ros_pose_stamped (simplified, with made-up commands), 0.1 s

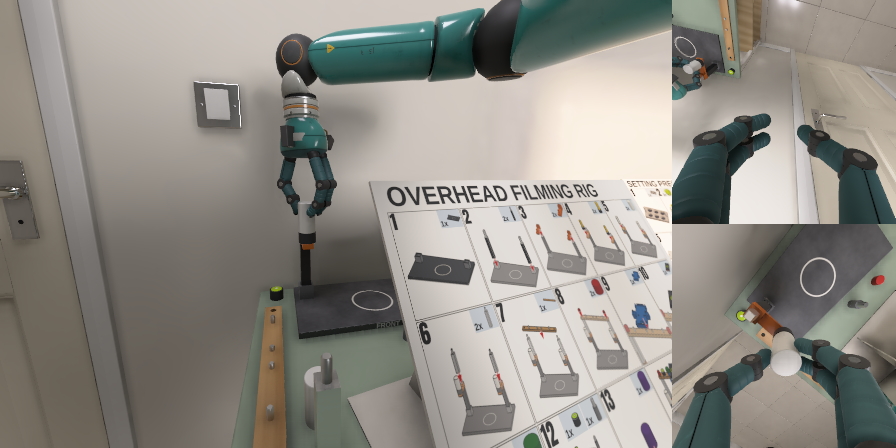R 517 -346 217, 0 -4 -100, -98 -21 1, 22, tips 0 -20 145, 12 19 147, -12 19 146. L 576 -2 532, 38 -18 -91, 42 91 0, 28, tips 0 23 145, 12 -22 147, -12 -22 147. Base. Head -46 11. Camera 170 -67 267, 69 -71 -18, -72 -70 0
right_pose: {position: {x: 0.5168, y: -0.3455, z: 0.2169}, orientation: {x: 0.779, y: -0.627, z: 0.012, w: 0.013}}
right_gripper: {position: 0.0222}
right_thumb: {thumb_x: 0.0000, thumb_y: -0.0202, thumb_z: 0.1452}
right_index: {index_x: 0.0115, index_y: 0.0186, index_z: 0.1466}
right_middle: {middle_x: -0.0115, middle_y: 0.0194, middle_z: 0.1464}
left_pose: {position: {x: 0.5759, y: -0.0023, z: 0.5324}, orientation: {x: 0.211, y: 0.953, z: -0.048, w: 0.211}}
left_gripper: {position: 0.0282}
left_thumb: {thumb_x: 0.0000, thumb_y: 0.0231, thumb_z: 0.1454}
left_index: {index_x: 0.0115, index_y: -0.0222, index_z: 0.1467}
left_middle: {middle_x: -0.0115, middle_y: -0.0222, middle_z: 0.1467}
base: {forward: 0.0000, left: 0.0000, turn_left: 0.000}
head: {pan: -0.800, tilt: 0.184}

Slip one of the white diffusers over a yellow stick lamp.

right_pose: {position: {x: 0.5168, y: -0.3455, z: 0.2157}, orientation: {x: 0.779, y: -0.627, z: 0.012, w: 0.013}}
right_gripper: {position: 0.0084}
right_thumb: {thumb_x: 0.0000, thumb_y: -0.0212, thumb_z: 0.1452}
right_index: {index_x: 0.0115, index_y: 0.0176, index_z: 0.1466}
right_middle: {middle_x: -0.0115, middle_y: 0.0184, middle_z: 0.1464}
left_gripper: {position: 0.0279}
left_thumb: {thumb_x: 0.0000, thumb_y: 0.0227, thumb_z: 0.1454}
left_index: {index_x: 0.0115, index_y: -0.0223, index_z: 0.1466}
left_middle: {middle_x: -0.0115, middle_y: -0.0221, middle_z: 0.1466}
base: {forward: 0.0001, left: 0.0000, turn_left: 0.000}
head: {pan: -0.798, tilt: 0.185}
